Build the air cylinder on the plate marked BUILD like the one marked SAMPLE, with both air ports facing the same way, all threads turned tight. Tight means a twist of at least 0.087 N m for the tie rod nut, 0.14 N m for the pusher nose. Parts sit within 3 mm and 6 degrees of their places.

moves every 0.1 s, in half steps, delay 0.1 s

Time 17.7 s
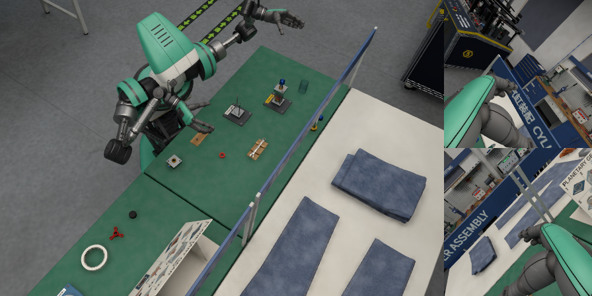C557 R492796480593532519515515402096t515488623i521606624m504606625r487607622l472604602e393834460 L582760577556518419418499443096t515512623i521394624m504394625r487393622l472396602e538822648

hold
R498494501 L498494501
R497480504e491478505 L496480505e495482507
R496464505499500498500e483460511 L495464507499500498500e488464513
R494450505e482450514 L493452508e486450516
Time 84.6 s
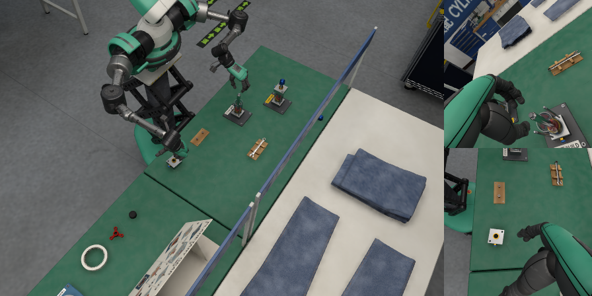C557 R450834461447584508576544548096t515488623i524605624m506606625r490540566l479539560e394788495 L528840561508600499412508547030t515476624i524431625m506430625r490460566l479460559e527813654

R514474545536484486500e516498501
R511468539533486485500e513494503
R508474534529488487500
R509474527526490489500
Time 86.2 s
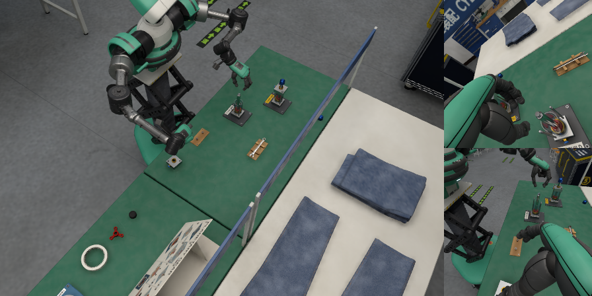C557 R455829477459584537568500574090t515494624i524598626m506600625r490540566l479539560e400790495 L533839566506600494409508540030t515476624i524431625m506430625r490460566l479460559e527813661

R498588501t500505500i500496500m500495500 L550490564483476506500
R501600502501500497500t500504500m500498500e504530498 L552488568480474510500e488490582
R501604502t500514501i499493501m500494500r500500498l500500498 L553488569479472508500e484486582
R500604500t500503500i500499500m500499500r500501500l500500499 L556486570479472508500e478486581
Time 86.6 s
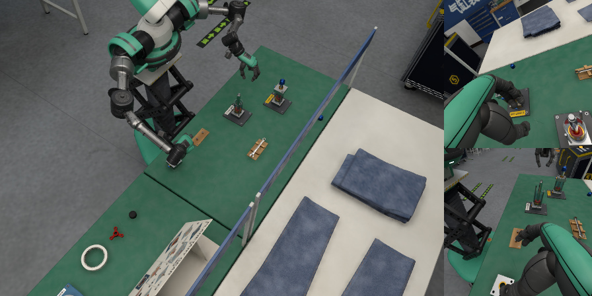C557 R455850477460584537568500574076t515502625i524594626m506593625r490540566l479539560e402797495 L544837580503598480402507521030t515476624i524431625m506430625r490460566l479460559e524812679

R500600500t500498500r500500501 L554488571479472506500e473484579
R500596500i500502499r500500501l500500501 L551490570479472504500
R500582500 L553488569479472502500
R500568500 L553488569479472502500
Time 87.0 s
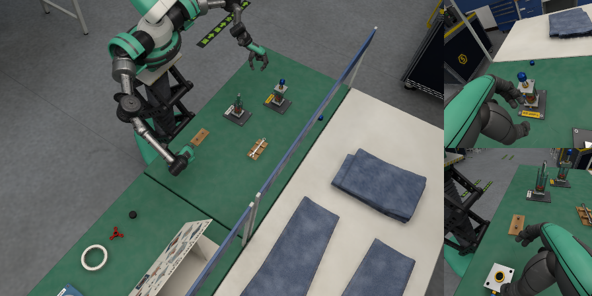C557 R455869477460584538568499574077t515501625i524593625m506593625r490540566l479539559e406804495 L554835593505594467400505501030t515476624i524431625m506430625r490460566l479460559e520809692

R500550500 L551488570479474502500
R500534500 L551488570479474499500
R500516500 L551488570479472497500
L551490570479472497500
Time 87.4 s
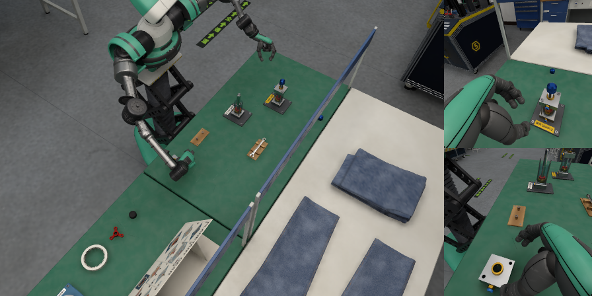C557 R455879477460584537568500574078t515501625i523594625m506593625r490540566l479539560e411811497 L566832608513587453402504480030t515476624i524431625m506430625r490460566l479460559e511804706

L551490569479472495500
L551488569478472493500
L551490569480472492500
L549490565480474492500
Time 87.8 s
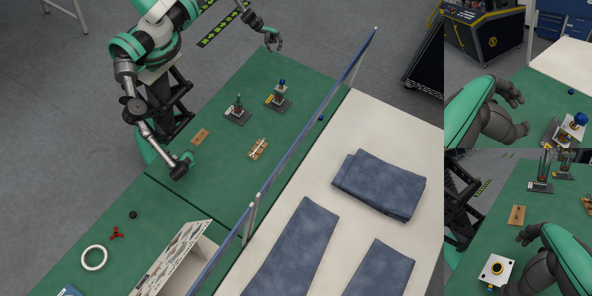C557 R455879477460584537568500574078t515501625i523594625m506593625r490540566l479539560e411811498 L579829625529577443410502457030t515476624i524431625m506430625r490460566l479460559e500795716

L543492559483476493500
L537492551486478494500
L528494537489484496500
L520496526492490497500
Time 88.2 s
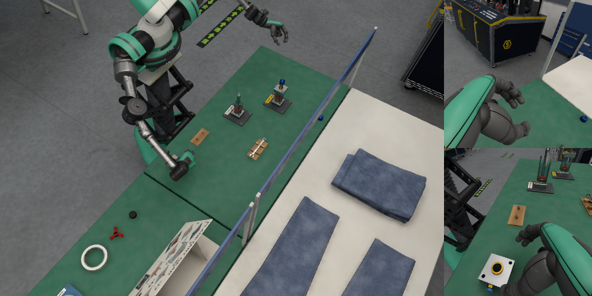C557 R455879477460584537568500574078t515501625i523594625m506593625r490540566l479539560e411811498 L587827635541569440417501445030t515476624i524431625m506430625r490460566l479460559e497792719

L512498514495494498500
L503498505
hold
hold
hold
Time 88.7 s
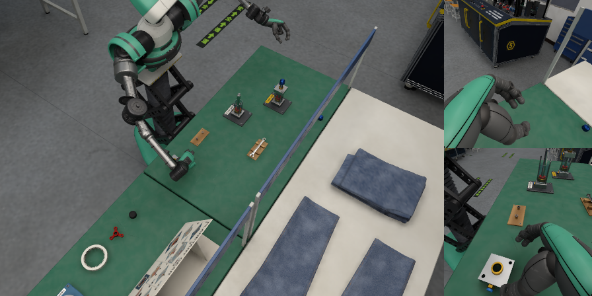C557 R455879477460584537568500574078t515501625i523594625m506593625r490540566l479539560e411811498 L589827638543567439419500442030t515476624i524431625m506430625r490460566l479460559e496791719

hold
R491514500
R485526501
R482532500
R485530501500498500500
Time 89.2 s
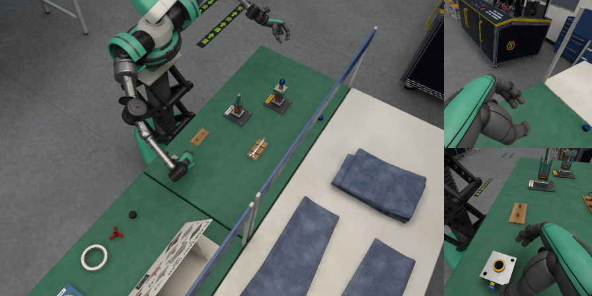C557 R453883477460584537568500574078t515501625i523594625m506593625r490540566l479539560e410813498 L589827638543567439419500442030t515476624i524431625m506430625r490460566l479460559e496791719

R488526504
R493522504
R493522504 L500500500
R496520505
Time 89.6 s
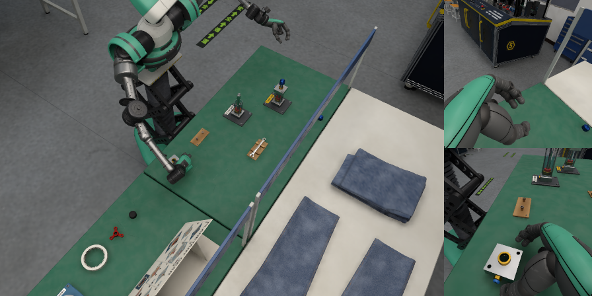C557 R451888478460584537567500574078t515501625i523594625m506593625r490540566l479539560e410816498 L589827638543567439419500442030t515476624i524431625m506430625r490460566l479460559e496791719

R497512504
hold
R498502501498500501500
hold
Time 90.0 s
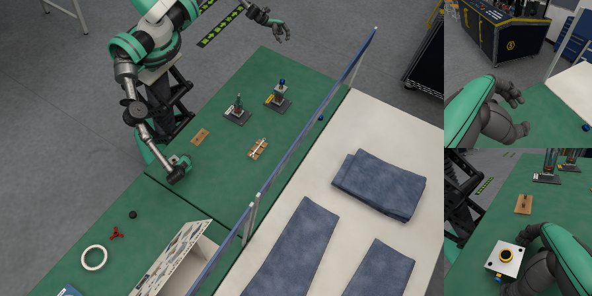C557 R450890478460584537567500574078t515501625i523594625m506593625r490540566l479539560e410817499 L589827638543567439419500442030t515476624i524431625m506430625r490460566l479460559e496791719

hold
Rt500502499i500496500m500497500
Rt500504499i500494500m500495500
Rt500505500i500494500
Rt500506500i500494500m500495500
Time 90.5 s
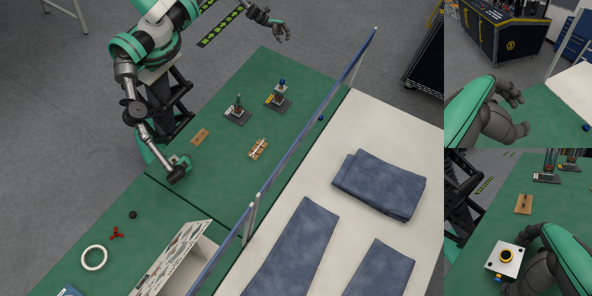C557 R450890479460584537567500574070t515504624i523588625m507590625r490540566l479539560e410817499 L589827638543567439419500442030t515476624i524431625m506430625r490460566l479460559e496791719

R499500498t500506500i500494500m499495500
Rt500505500i500494500m499495500
Rt500505500i500495500m499495500
Rt500505500i500495500m500495500
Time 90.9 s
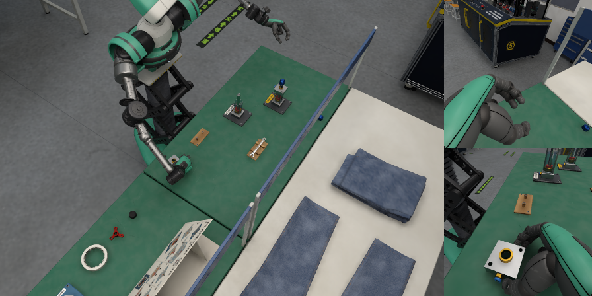C557 R450890478460584536567500574059t515510624i523582625m507586625r490540566l479539560e410817499 L589827638543567439419500442030t515476624i524431625m506430625r490460566l479460559e496791719

Rt500505500i500495500m500495500
Rt500499500i501500500m500495500
Rm500495500
Rt500499500
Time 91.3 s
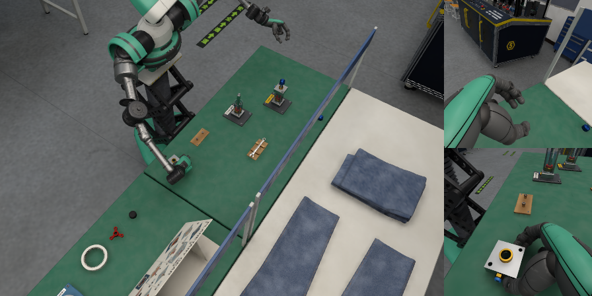C557 R450890478460584536567500574055t515511624i524581625m507581625r490540566l479539560e410817499 L589827638543567439419500442030t515476624i524431625m506430625r490460566l479460559e496791719

Rm500499500
Rt500512500i499495500m499496500r500500499l500500499
Rt501523497i499489499m499491498r500500497l501500497
Rt502531494i498485498m499487497
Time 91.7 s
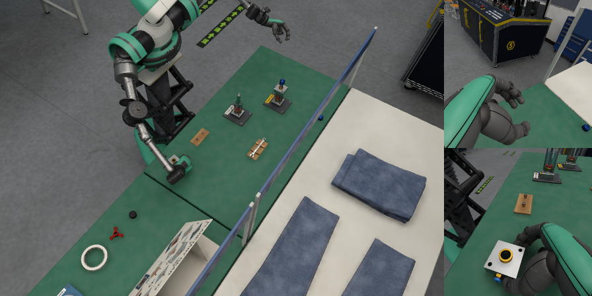C557 R450890478460584536567500574052t515513624i524580625m507580625r490540566l478539559e410817499 L589827638543567439419500442030t515476624i524431625m506430625r490460566l479460559e496791719

Rt502528494m499486497r500500497l501501497
Rt502529494i498483498m499484497r500500497l501501497
hold
Rr500500497l500500498
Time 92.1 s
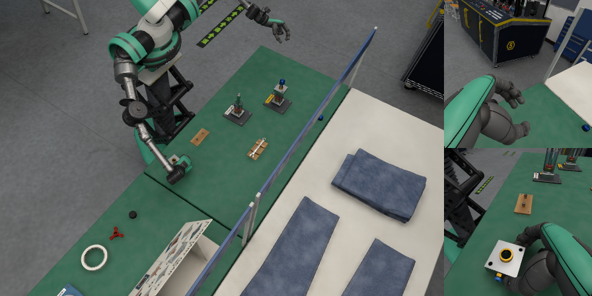C557 R450890478460584536567500574050t515514624i523579625m506579625r490540562l479540555e410817499 L589827638543567439419500442030t515476624i524431625m506430625r490460566l479460559e496791719

Ri499484497r500500497l500500498
hold
Ri499485497r500501497l500501498
hold
hold
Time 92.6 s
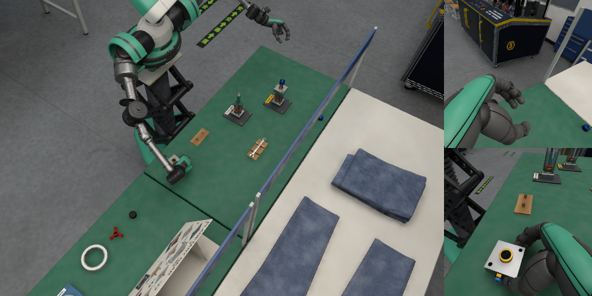C557 R450890478460584536567500574050t515514625i524579625m506579625r490540558l479540552e410817499 L589827638543567439419500442030t515476624i524431625m506430625r490460566l479460559e496791719

hold
R500486500t502530493r499501499l500501499e495484496
R498472501
R500464509500504500500
R502466521500510500500r500502499
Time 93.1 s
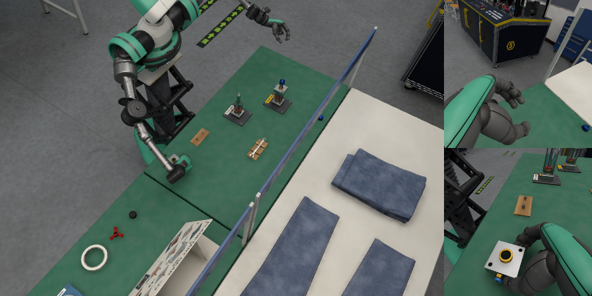C557 R450887478460584536567501574050t514514624i524579625m506579625r490542556l478542551e406812497 L589827637543567439419500442030t515476624i524431625m506430625r490460566l479460559e496791719

R506466542500518500500
R507466562502524499500
R508464577502530499500
R510460587502536499500
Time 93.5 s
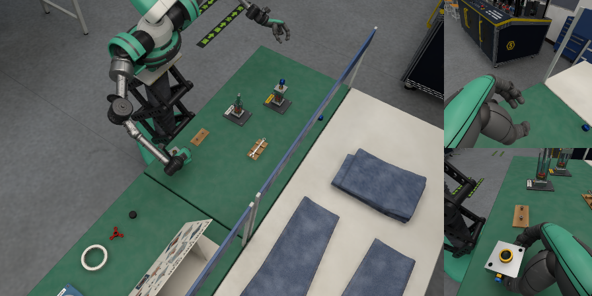C557 R452881487464584541575501566050t514514624i524579625m506579625r490543556l478542551e393807495 L589827637543567439419500442030t515476624i524431625m506430625r490460566l479460559e496791719

R514456589502538499500
R517456586500538500500
R526458581500538500500
R534458577502538499500
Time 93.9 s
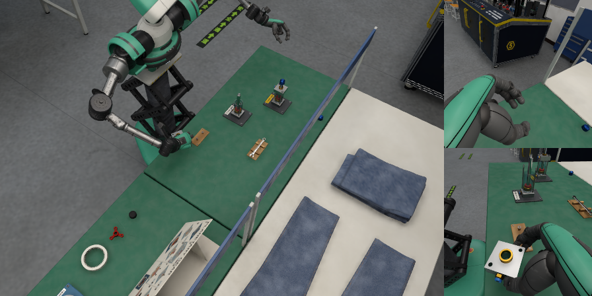C557 R456871508478585549592501540050t514514624i524579625m506579625r490543556l478542551e371801498 L589827638543567439419500442030t515476624i524431625m506430625r490460566l479460559e496791719

R541458571502538499500
R547458566502538499500
R553458560502536499500
R559460558501536502500e511488495
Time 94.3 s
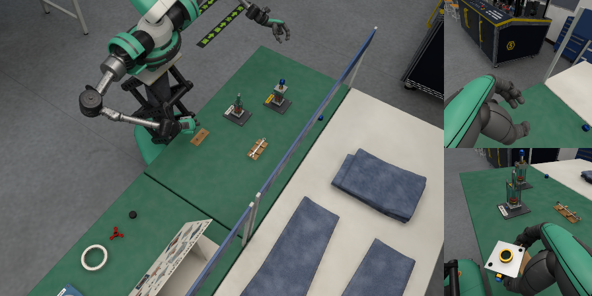C557 R464863522491584553599500516050t514514624i524579625m506579625r490543556l478542551e366800499 L589827638543567439419500442030t515476624i524431625m506430625r490460566l479460559e496791719

R566460554501538502500e524484490
R574458548500538500500
R580460542500536500500
R587460539502536499500
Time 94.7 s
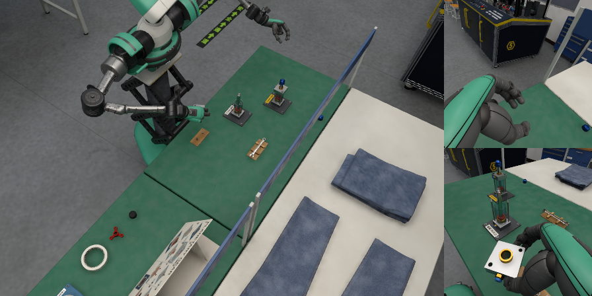C557 R482853534507584553599500486050t514514624i524579625m506579625r490543556l478542551e374796496 L589827638543567440419500442030t515476624i524431625m506430625r490460566l479460559e496791719

R591462533502536499500
R592462527500536500500
R590464524498536501500
R588466523498534501500e596480503
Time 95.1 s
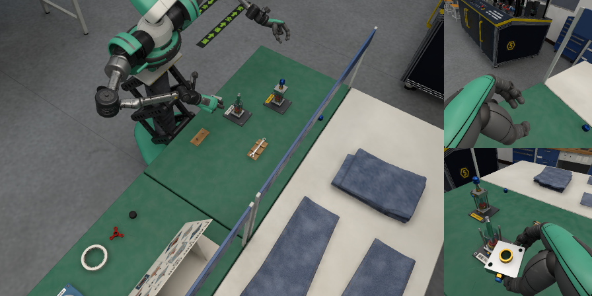C557 R502845542521584550592500461050t514514624i524579625m506579625r490543556l478542551e394792494 L589827638543567440419500442030t515476624i524431625m506430625r490460566l479460559e496791719

R575472520500528500500e582480508
R561478514500522500500
R535500507500514500500
R514518502499508498500
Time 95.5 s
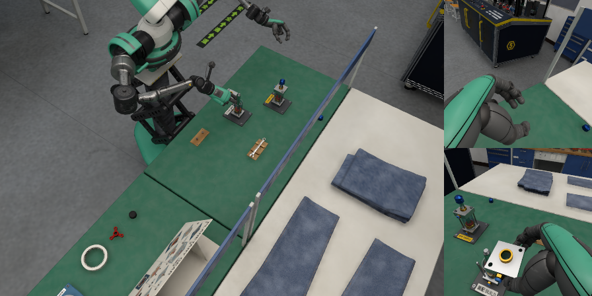C557 R516840545529584546584500446050t514514624i524579625m506579625r490543556l478542551e407789496 L589827638543567440419500442030t515476624i524431625m506430625r490460566l479460559e496791719

R502518499
hold
hold
hold
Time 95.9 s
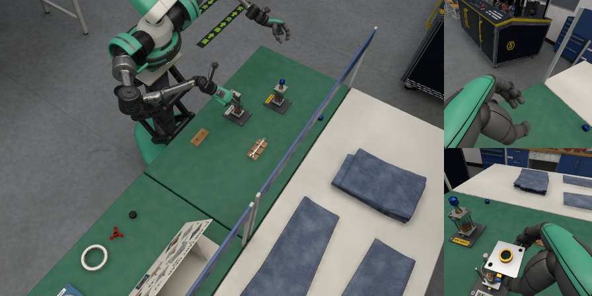C557 R518843546531584544582500443050t514514624i524579625m506579625r490543556l478542551e409791496 L589827638543567439419500442030t515476624i524431625m506430625r490460566l479460559e496791719

R511500512502500499500
R523500527
R528502533504500498500
R527502531
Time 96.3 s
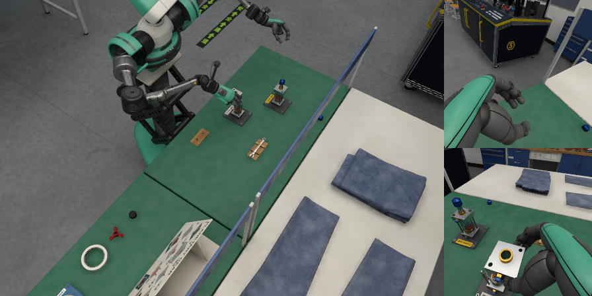C557 R521843549531584545582500443050t514514624i524579625m506579625r490543556l478542551e413791497 L589827638543567440419500442030t515476624i524431625m506430625r490460566l479460559e496791719

R523504527504500498500e530498511
R516504523e525500510
R510508515e513506504
R504516507e508510503
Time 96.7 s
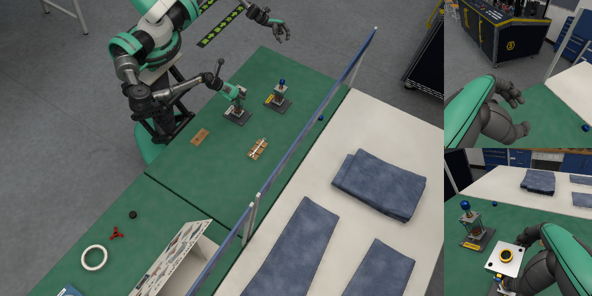C557 R526845555532582547582500443050t514514624i524579625m506579625r490543556l478542551e419792499 L589827638543567439419500442030t515476624i524431625m506430625r490460566l479460559e496791719

R501514502
R497516499
R499514498
R500516500
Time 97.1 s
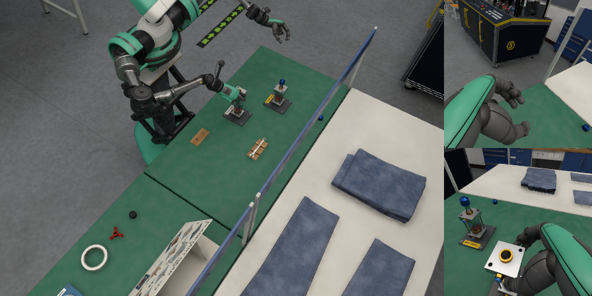C557 R526848555532582547582500443050t514514624i524579625m506579625r490543556l478542551e421794500 L589827638543567439419500442030t515476624i524431625m506430625r490460566l479460559e496791719

R500520500
R500522500
R500522500
R498522501
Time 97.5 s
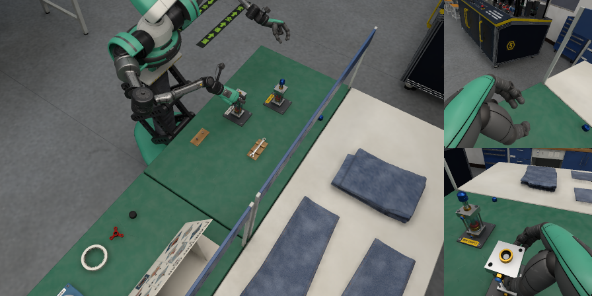C557 R526854555532582547582500443050t514514624i524579625m506579625r490543556l478542551e421798500 L589827638543567439419500442030t515476624i524431625m506430625r490460566l479460559e496791719

R498514501
hold
hold
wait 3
R500496500
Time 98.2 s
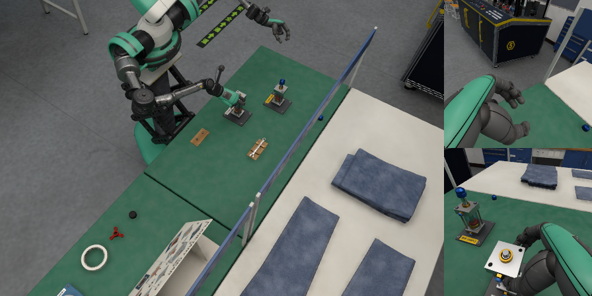C557 R526856555532582547582500443050t514514624i524579625m506579625r490543556l478542551e421799500 L589827638543567439419500442030t515476624i524431625m506430625r490460566l479460559e496791719

hold
hold
hold
R498502501501500497500
R498508501
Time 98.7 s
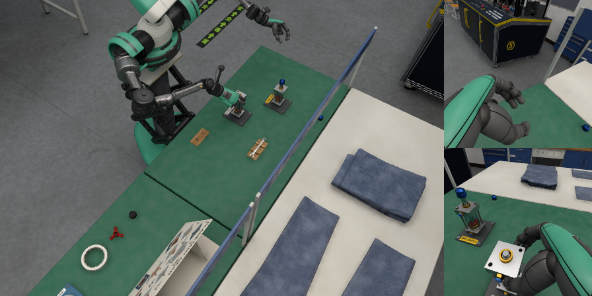C557 R526855556533582547582500443050t514514624i524579625m506579625r490543556l478542551e421799500 L589827638543567439419500442030t515476624i524431625m506430625r490460566l479460559e496791719

R499508498
R499506498
R500508500
R500510500e503500501
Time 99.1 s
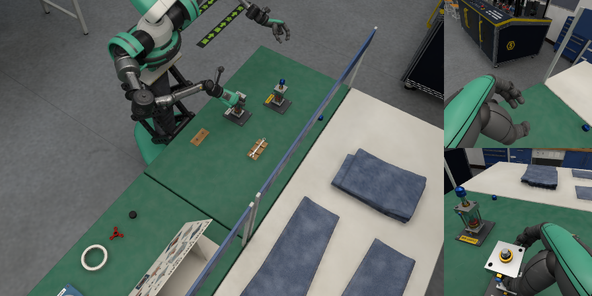C557 R526858555533582547582500443050t514514624i524579625m506579625r490543556l478542551e421801500 L589827638543567439419500442030t515476624i524431625m506430625r490460566l479460559e496791719

R498512501e503502501
R498514501e500506500
R498516501
R500514500
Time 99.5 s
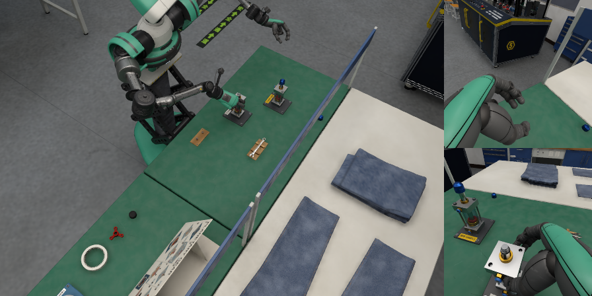C557 R526861556533582547582500443050t514514624i524579625m506579625r490543556l478542551e422802500 L589827638543567439419500442030t515476624i524431625m506430625r490460566l479460559e496791719

R500514500
R500512500
hold
R499502498
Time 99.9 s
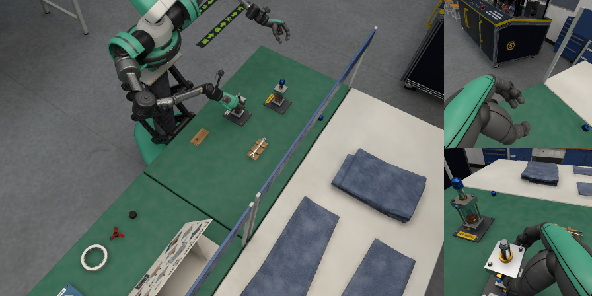C557 R526863555533582547582499443050t514514624i524579625m506579625r490543556l478542551e422803500 L589827638543567439419500442030t515476624i524431625m506430625r490460566l479460559e496791719

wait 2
R498500501t502523496i499488498m500489497
R499498503t500508499i500496499m500496499
Rt500499500i500501500m500501500
Rt500499500i500501500m500501500
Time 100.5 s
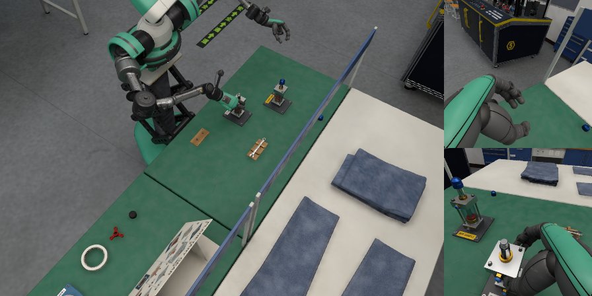C557 R526863556533582547582500443053t515512624i524580625m506580625r490543556l478542551e422803500 L589827638543567439419500442030t515476624i524431625m506430625r490460566l479460559e496791719

Rt500498500i500502500m500502500
R500496500t500498500i500502500m500502500
R500482500t500494500i500505500m500505500r500499501l500499501
R500466500t500491500i500510500m500510500r500499502
R500458500t500490500i500511500m500511500r500498506l501498505
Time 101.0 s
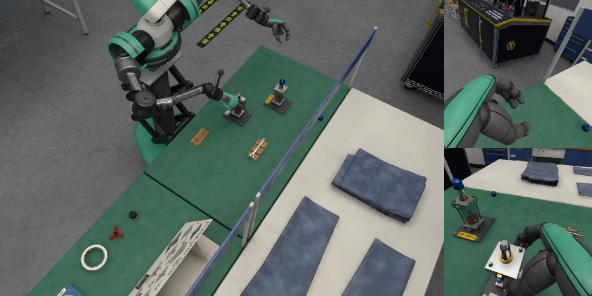C557 R526862556533582547582499443058t515509624i524583625m506583625r490543556l478542551e422803500 L589827638543567439419500442030t515476624i524431625m506430625r490460566l479460559e496791719

R500456500i500507500r500499504l501499504e499470498
R500450500t501497500m500503500r500497504l501498504
R500446500r500499505l501498503
R500448500l501499503
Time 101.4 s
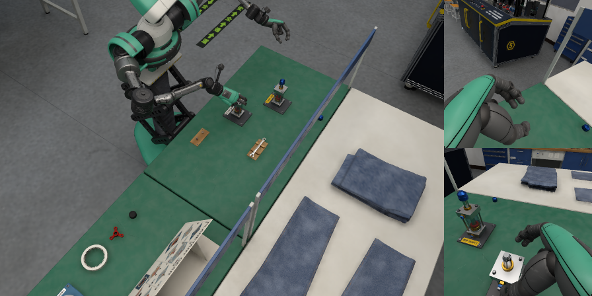C557 R526852556533582547582499443078t515500624i524593625m506593625r490541561l479539555e421797500 L589827638543567439419500442030t515476624i524431625m506430625r490460566l479460559e496791719

R500458500
R498476501r500500502
R500490500r500500501l500501501
hold
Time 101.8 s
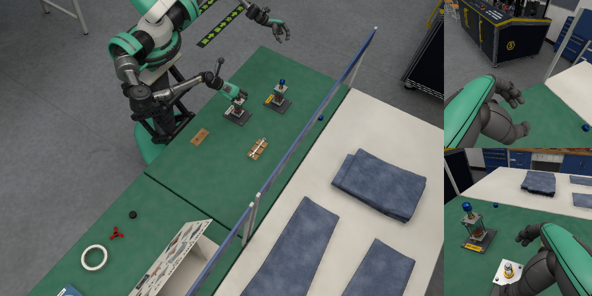C557 R526843556533582547582499443078t515500624i524593625m506593625r490540565l479538558e420793499 L589827638543567439419500442030t515476624i524431625m506430625r490460566l479460559e496791719

hold
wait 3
R500502500
hold
hold
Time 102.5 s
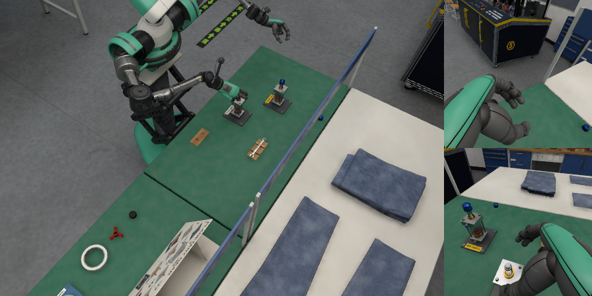C557 R526843556533582547582500443078t515500624i524593625m506593625r490540566l479539559e420793499 L589827638543567439419500442030t515476624i524431625m506430625r490460566l479460559e496791719

hold
Ri500501500m500499500
Rt500498500i498504500m499486497
Rt500493500i495509500m499462481
Rt500490499i493511499m500456463
Rt500491498i494508498m501469457
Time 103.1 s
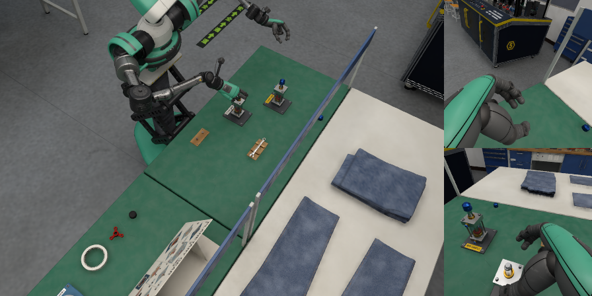C557 R526843556533582547582500443073t515495625i521601626m505566615r490540566l479539559e420793499 L589827638543567439419500442030t515476624i524431625m506430625r490460566l479460559e496791719

Rm501486472
Rt500497499i498502499
Rm500498493
hold
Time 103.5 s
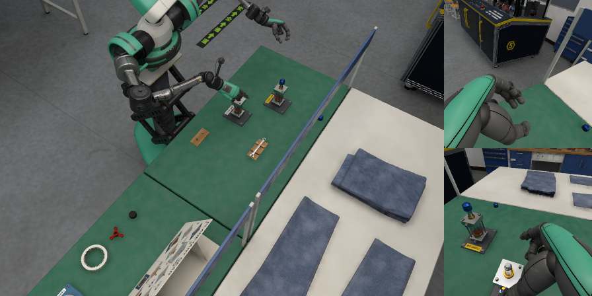C557 R526843556533582547582500443071t515488623i516605624m506543579r490540566l479539559e420793499 L589827638543567439419500442030t515476624i524431625m506430625r490460566l479460559e496791719

hold
Rt500511502i500496501m500500499
Rt500516501i500490501
Rt500516499i500488501
